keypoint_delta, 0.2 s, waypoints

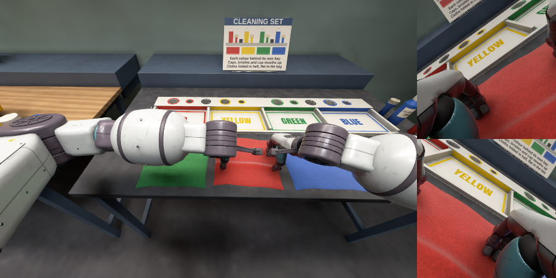R 256 482 354, 1 100 0, 8 0 100, 48, tips 21 24 153, 30 92 154, 6 92 155. L 58 481 367, 0 100 1, -7 1 -100, 62, tips 21 -17 153, 29 -99 154, 6 -99 155. Base. Head 0 46. Camera 502, 0 72 70, 100 0 0

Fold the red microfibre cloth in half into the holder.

R501505500500499504499500495t500502500i500499500m500498500 L500504502500499503500501494t500496500i500503500m500501500 B500500500 E500500
